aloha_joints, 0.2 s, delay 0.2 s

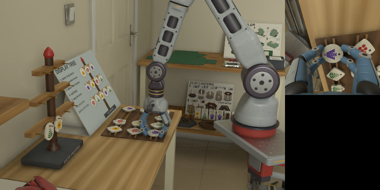R joints 30 27 137 0 16 8, 617 -185 22, 1 0 -100, 79 -61 1, 42, tips 18 -29 146, 18 30 146, -18 30 146, -18 -29 146. Torso joints 385. Base. Camera 1152 1109 614, -33 -89 -30, -94 34 2
[0.516, 0.476, 2.383, -0.002, 0.275, 0.139, 0.33, 0.018, -0.029, 0.146, 0.018, 0.030, 0.146, -0.018, 0.030, 0.146, -0.018, -0.029, 0.146, 0.385, 0.000, 0.000, 0.000]

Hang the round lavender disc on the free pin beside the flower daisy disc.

[0.507, 0.404, 2.405, -0.005, 0.268, 0.151, 0.22, 0.018, -0.020, 0.144, 0.018, 0.017, 0.143, -0.018, 0.017, 0.143, -0.018, -0.016, 0.143, 0.385, 0.000, 0.000, 0.000]
